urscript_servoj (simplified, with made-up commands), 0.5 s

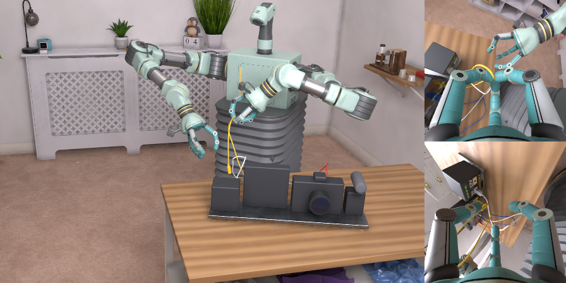R joints 110 38 -122 117 96 -28 -104, 489 -38 140, 23 63 -74, -94 -6 -33, 56, tips 0 -36 147, 32 18 146, -31 18 147. L joints 89 46 -68 119 -105 75 -46, 474 60 274, 24 -67 -71, -26 -75 62, 0, tips 0 6 133, 5 -5 132, -7 -4 135. Torso joints 249. Base. Camera 2039 725 854, -84 -40 -36, -44 90 2
right: servoj([1.9112, 0.6653, -2.1327, 2.0497, 1.6684, -0.4823, -1.8217])
right: rq_move(154)
right: set_thumb([0.000, -0.036, 0.147])
right: set_index([0.032, 0.018, 0.146])
right: set_middle([-0.031, 0.018, 0.147])
left: servoj([1.5469, 0.8055, -1.1873, 2.0774, -1.8272, 1.3119, -0.8095])
left: rq_move(255)
left: set_thumb([0.000, 0.006, 0.133])
left: set_index([0.005, -0.005, 0.132])
left: set_middle([-0.007, -0.004, 0.135])
set_torso([0.249])
set_base([0.000, 0.000, 0.0000])

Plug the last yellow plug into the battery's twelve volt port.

right: rq_move(155)
right: set_index([0.031, 0.018, 0.146])
right: set_middle([-0.032, 0.018, 0.146])
left: servoj([1.5451, 0.8060, -1.1852, 2.0955, -1.7997, 1.3052, -0.9043])
left: rq_move(228)
left: set_thumb([0.000, -0.011, 0.119])
left: set_index([-0.015, 0.009, 0.112])
left: set_middle([0.017, 0.010, 0.109])
set_base([0.000, 0.000, -0.0002])
